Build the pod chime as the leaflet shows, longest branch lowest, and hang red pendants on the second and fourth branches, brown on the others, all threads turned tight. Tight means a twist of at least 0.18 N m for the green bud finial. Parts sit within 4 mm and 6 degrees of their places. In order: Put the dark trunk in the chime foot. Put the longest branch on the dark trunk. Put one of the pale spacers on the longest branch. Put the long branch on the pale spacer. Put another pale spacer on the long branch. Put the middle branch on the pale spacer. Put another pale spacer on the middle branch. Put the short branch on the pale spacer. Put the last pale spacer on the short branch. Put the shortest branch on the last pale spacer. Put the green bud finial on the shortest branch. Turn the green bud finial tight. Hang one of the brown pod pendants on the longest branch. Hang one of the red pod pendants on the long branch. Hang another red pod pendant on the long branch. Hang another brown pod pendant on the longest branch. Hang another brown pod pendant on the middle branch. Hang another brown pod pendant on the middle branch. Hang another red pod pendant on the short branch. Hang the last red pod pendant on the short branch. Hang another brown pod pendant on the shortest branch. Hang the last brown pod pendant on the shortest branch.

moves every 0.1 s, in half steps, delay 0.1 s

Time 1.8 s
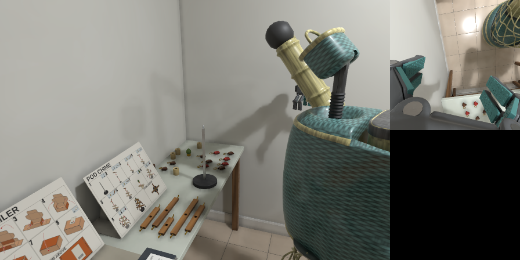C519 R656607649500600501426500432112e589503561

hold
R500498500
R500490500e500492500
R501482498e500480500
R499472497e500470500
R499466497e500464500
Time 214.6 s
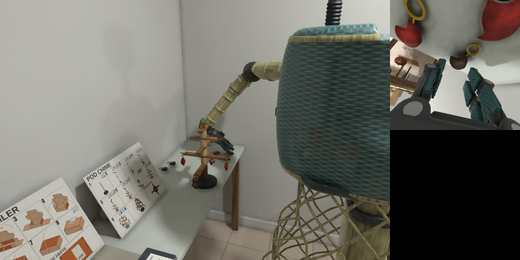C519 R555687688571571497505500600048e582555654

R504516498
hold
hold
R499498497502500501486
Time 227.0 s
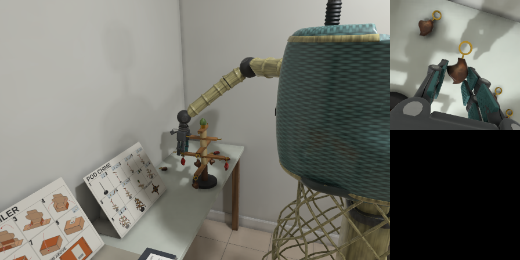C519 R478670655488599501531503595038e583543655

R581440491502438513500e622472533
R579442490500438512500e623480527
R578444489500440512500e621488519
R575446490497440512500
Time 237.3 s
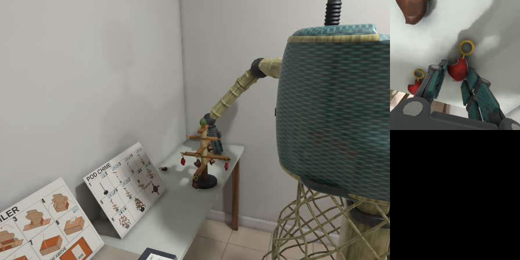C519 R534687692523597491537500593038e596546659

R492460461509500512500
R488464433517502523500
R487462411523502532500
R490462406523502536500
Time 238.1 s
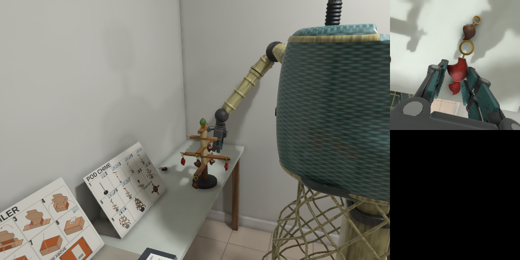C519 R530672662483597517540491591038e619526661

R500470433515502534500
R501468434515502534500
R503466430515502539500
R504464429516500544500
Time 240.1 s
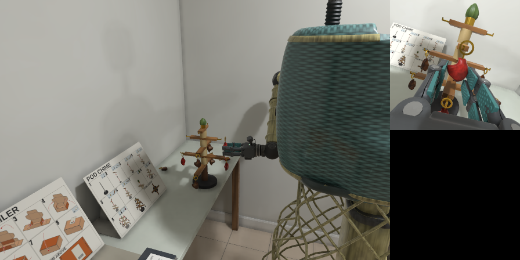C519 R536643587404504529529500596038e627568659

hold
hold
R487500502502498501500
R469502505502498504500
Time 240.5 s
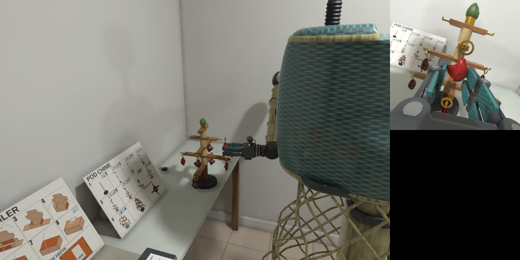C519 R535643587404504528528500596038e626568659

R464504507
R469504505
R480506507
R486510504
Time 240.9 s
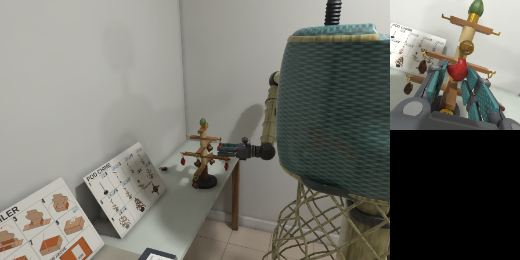C519 R528645588404502528528500596038e621568659

R492510502
hold
hold
hold
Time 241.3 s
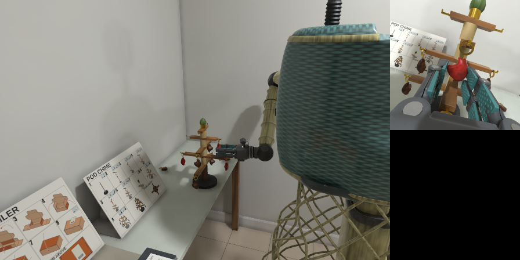C519 R527646589404503528528500596038e620569658

R502498497
R504498498
hold
R501500498500498500512
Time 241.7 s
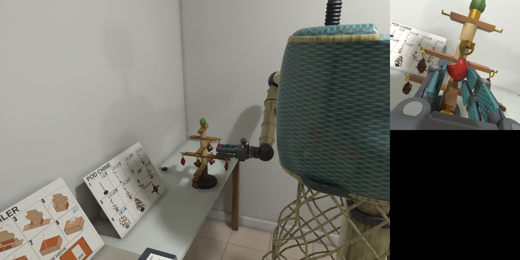C519 R528646589404503528528500596038e621569658

hold
hold
hold
hold
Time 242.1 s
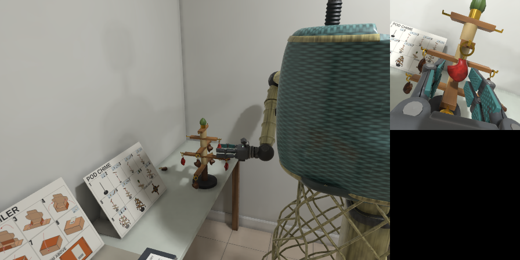C519 R528646588404503527527500596050e621568659

hold
hold
hold
hold
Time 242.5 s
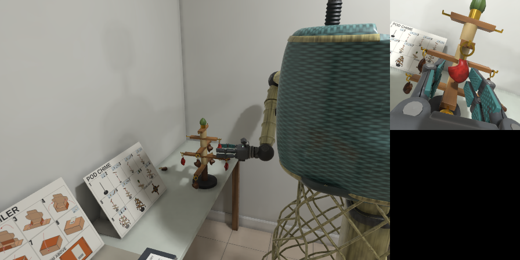C519 R528646589404503527527500596050e621568659

hold
hold
hold
hold
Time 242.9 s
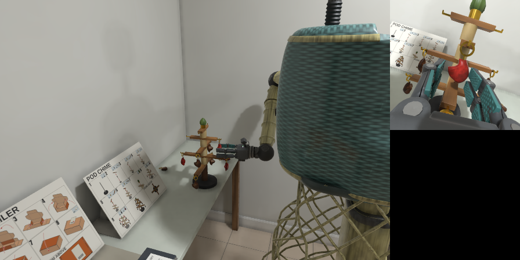C519 R528646588404503527527500596050e621568659

R530498492
R560500484501502498500
R580512486501504494500
R581528500502504485500
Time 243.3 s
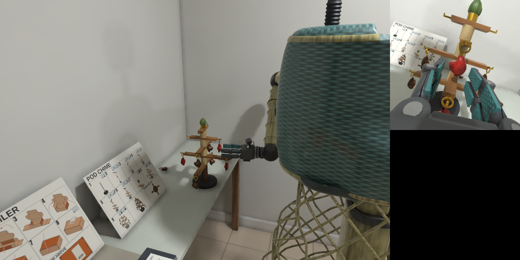C519 R539647586404505528528499596050e626569658

R570554527499508469500
R552574553498512455500e562468504
R533578570497512445500
R519572578493510440497
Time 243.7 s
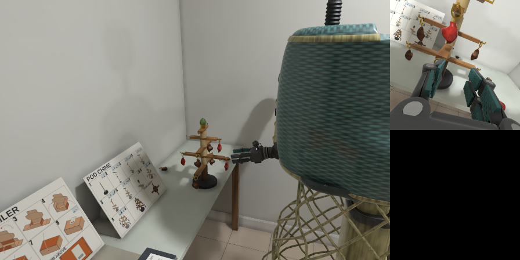C519 R551661596412532535533490594050e638563659

R508562578489510438500
R502552577488510440500
R497540572486508444500
R496530567484508447500
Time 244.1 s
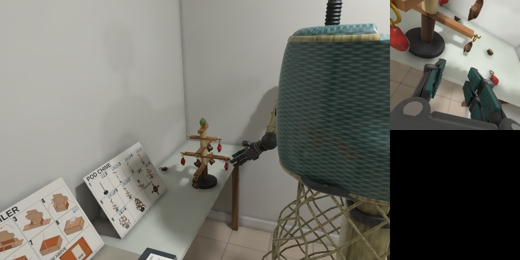C519 R551673613436568536534483593047e645551660

R495524561484508452500
R490520557483506453500
R490516557485506454500
R489512558485506454500
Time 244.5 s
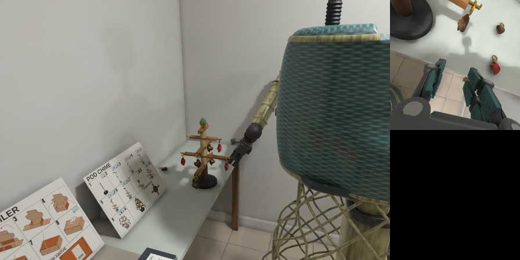C519 R550677626465589528533483593047e640542661

R490510557484506456500
R490506554484506456500
R488504553483506458500e397448498
R488500553483506458500e417474496
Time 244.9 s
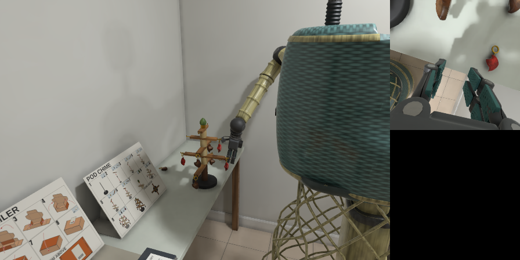C519 R548679638494598517532486594047e621531662

R488500557482506455500e439502497
R487500562479506453500e438520496
R484500564476506449500e419526492
R478498566473506447500
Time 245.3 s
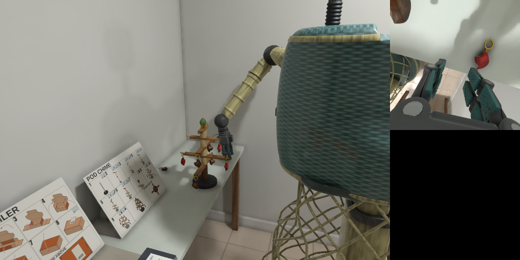C519 R545679652528596501532490594047e608533661

R476496565471506446500
R476498565472506449500
R476502558475506455500
R479506544480504467500
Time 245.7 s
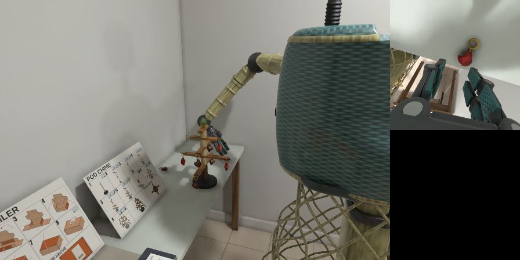C519 R539678666559578480534498594047e584544655

R487506527487502479500
R496502511
hold
hold
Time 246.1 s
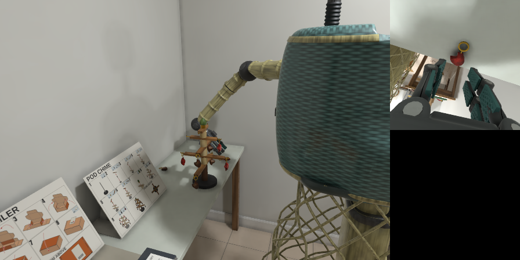C519 R537679669566571474535501594047e576551652

hold
R521514491501500498500
R540526484501502498500
R542536483
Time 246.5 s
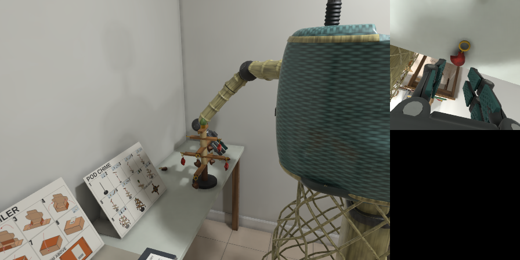C519 R541682668566570475536500593047e578552653

R530538487
R520536493
R509528496
R504516498
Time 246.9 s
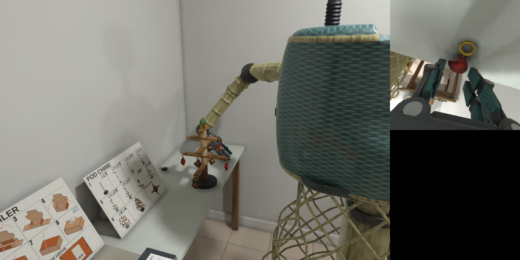C519 R546690666566570474536500593047e579556653

R501504498
hold
R501498498501500498489
hold
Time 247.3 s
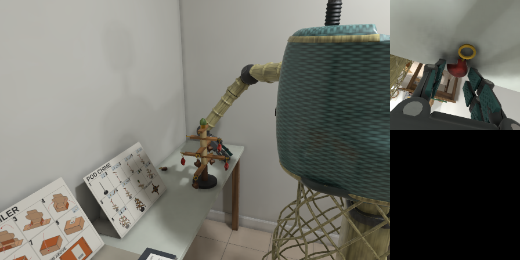C519 R546690666566570475536500593047e578556652

hold
hold
hold
R499500497502500501497
hold
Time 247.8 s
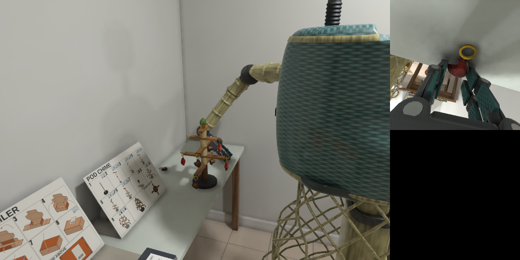C519 R546690666567570475536499593038e578556652

hold
hold
R500474500
R498450499497500501500
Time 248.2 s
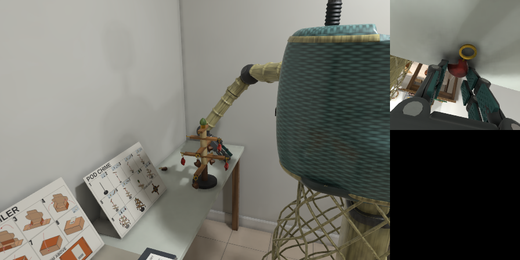C519 R546689666567570475536499593038e579555653

R489448496494492503500
R479462488487482506500
R464468482480470511500
R453468477473460515500
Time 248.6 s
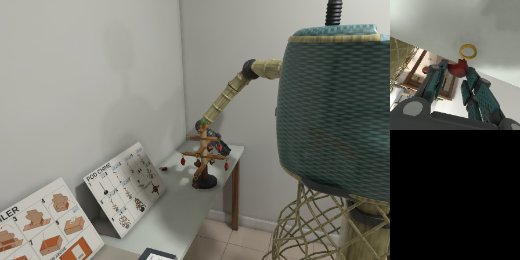C519 R542680664566572477524509597038e581548654

R447466476468454516500
R444466477465452517500
R443466479465450517500
R443466479467450518500
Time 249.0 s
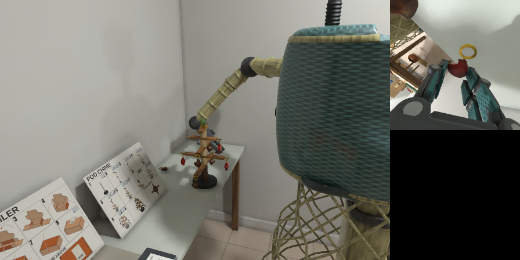C519 R530672659564575482486534593038e577545653

R446468482468450516500
R445468484468450516500
R445468484466450515500
R445468484466448515500
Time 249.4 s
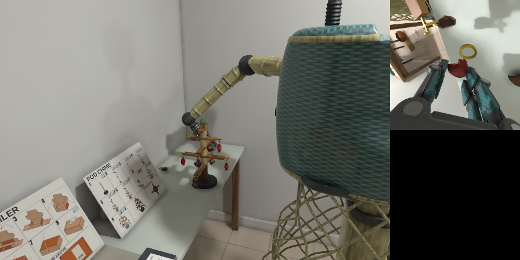C519 R518666656561578487450551570038e574543652

R446470485467448513500
R446470485467448513500
R446472485467448513500
R447472483467448513500
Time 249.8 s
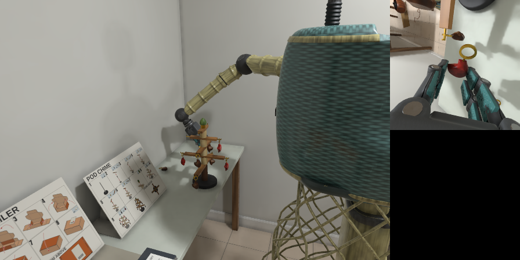C519 R506659653557581490424557531038e570541650

R448472482466450511500
R449470477464450510500
R450472471464450510500
R451472465463450509500
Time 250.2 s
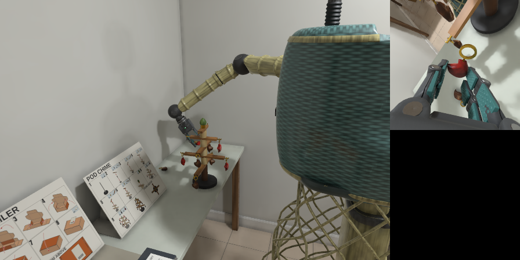C519 R495653648555583490417553485038e565541648

R453472457462450506500
R453472450461450503500
R452470440461452503500
R454472432460452502500
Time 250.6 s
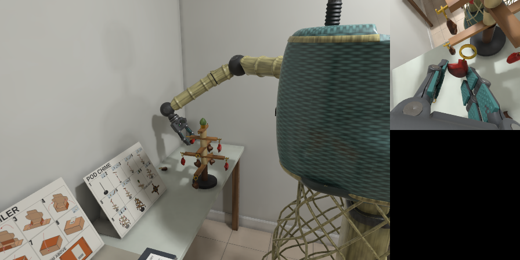C519 R485647638557581486429540442038e558542643

R454472423458452501500
R455474418456454500500
R456474419459458499500
R460476421462462499500
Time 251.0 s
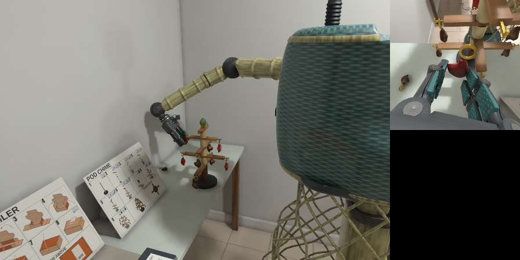C519 R475642621562576482454517413038e548545637

R470480436469470498500
R480486454478478499500
R491492476488488500500
hold
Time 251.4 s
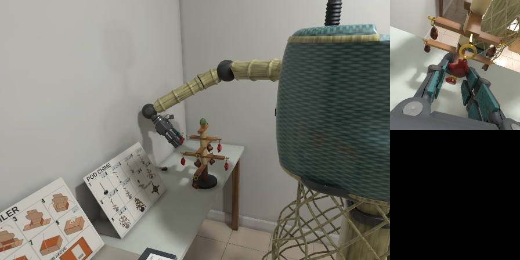C519 R470639611566573480470501405038e542547632

R500500500
hold
R503500499
R517504494502502501500
R533510491505504503500
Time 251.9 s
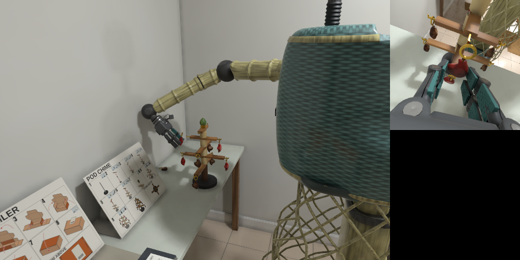C519 R471639611566573480470501405038e543547633

R536510490
R527508493
R517510491
R511512493
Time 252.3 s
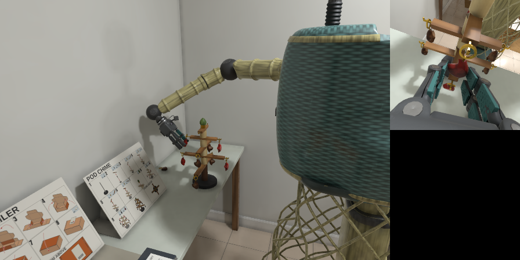C519 R477641609564574481469503405038e547546636

hold
R503502499
hold
hold
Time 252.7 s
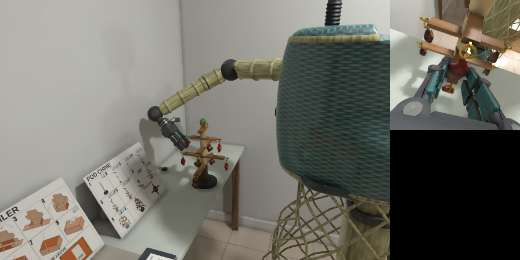C519 R479643608565574481469503405038e548547637

R500498500
R503498499
hold
R501500498500500500512
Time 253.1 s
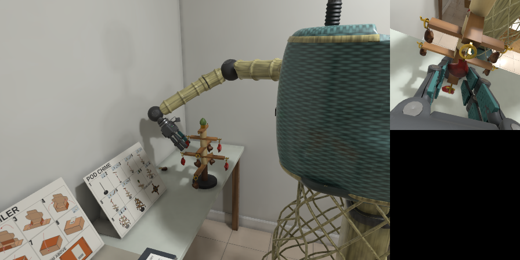C519 R479643608565574481468503405038e548547637

hold
hold
hold
hold
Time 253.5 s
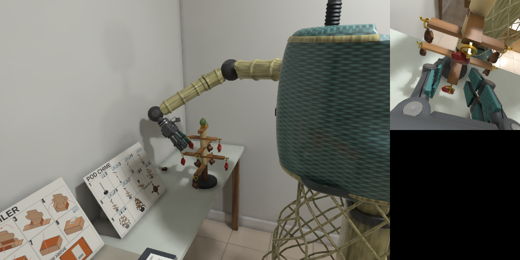C519 R479643608565574481468503405050e548547637

hold
hold
hold
hold
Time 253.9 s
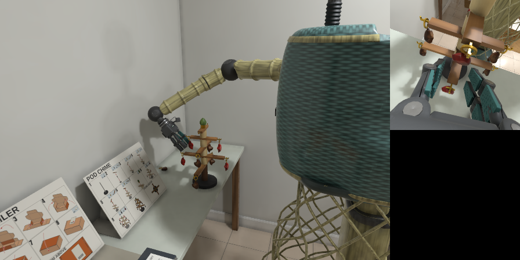C519 R479643608565574481468503405050e548547637

hold
hold
hold
hold
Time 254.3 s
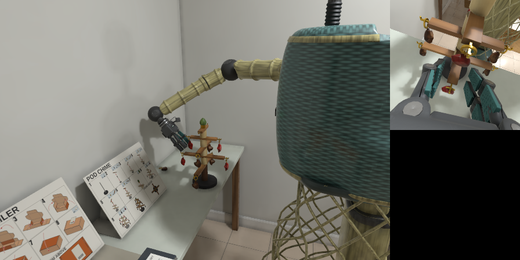C519 R479643608565574481468503405050e548547637

hold
hold
hold
hold
